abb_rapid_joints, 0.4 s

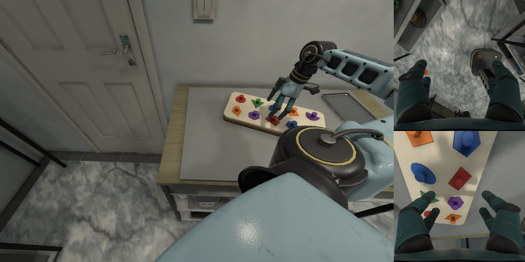R joints 80 125 -88 102 -77 78 31, 236 -604 119, 15 9 -99, -56 83 -1, 83, tips 19 -51 132, 19 48 132, -19 48 132, -19 -48 132. L joints 155 86 -135 109 -80 108 -67, 382 421 247, 0 0 -100, 0 -100 0, 112, tips 19 66 131, 19 -66 131, -19 -66 131, -19 66 131. Torso joints 676. Base. Head -43 51. Camera 107 -53 550, 46 -43 -78, -68 -73 0
T_ROB_R: MoveAbsJ [80.5,125.3,-87.6,101.7,-77.3,78.1,30.6], vmax, fine, tool0;
T_ROB_R: g_MoveTo 82.6;
T_ROB_R: Set_thumb [18.7,-50.6,131.8];
T_ROB_R: Set_index [18.6,48.2,132.2];
T_ROB_R: Set_middle [-18.6,48.1,132.1];
T_ROB_R: Set_ring [-18.6,-48.0,132.1];
T_ROB_L: MoveAbsJ [155.4,86.1,-135.4,109.1,-79.7,107.6,-67.0], vmax, fine, tool0;
T_ROB_L: g_MoveTo 111.7;
T_ROB_L: Set_thumb [18.6,66.1,131.0];
T_ROB_L: Set_index [18.6,-66.0,131.1];
T_ROB_L: Set_middle [-18.6,-66.0,131.1];
T_ROB_L: Set_ring [-18.6,66.1,131.0];
Set_torso [676.0];
Set_base [0.0,0.0,0.0];
Set_head [-43.1,51.1];

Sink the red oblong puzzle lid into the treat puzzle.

T_ROB_R: MoveAbsJ [81.2,130.3,-71.9,108.7,-72.9,92.8,36.5], vmax, fine, tool0;
T_ROB_R: g_MoveTo 111.7;
T_ROB_R: Set_thumb [18.7,-65.9,131.4];
T_ROB_R: Set_index [18.6,66.2,131.2];
T_ROB_R: Set_middle [-18.6,66.1,131.1];
T_ROB_R: Set_ring [-18.6,-66.0,131.2];
Set_base [-0.2,-0.1,0.0];
